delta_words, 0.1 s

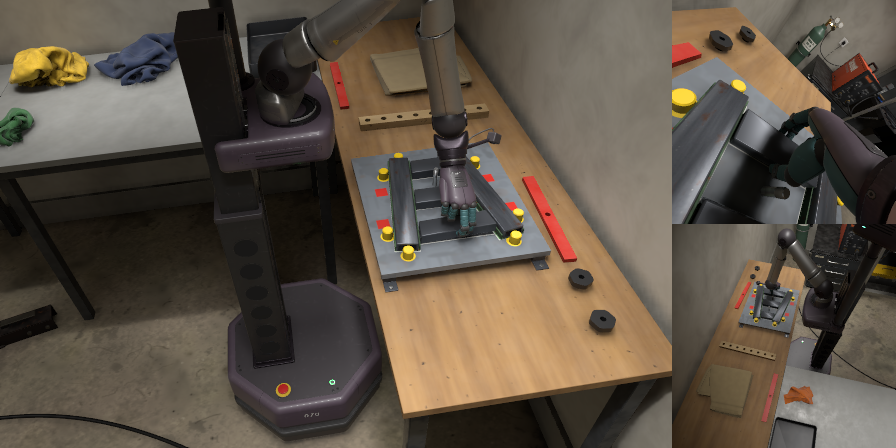R 238 895 910, -4 100 -4, 15 -3 -99, 45, tips 15 16 124, 24 76 125, 6 76 126, -10 43 56, -22 42 51. Base. Camera 1804, -4 70 72, 100 6 0

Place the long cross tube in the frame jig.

R down 1 tipaway 0 close 15t502535490i498482496m499482494r500500500l501499501 B500500500
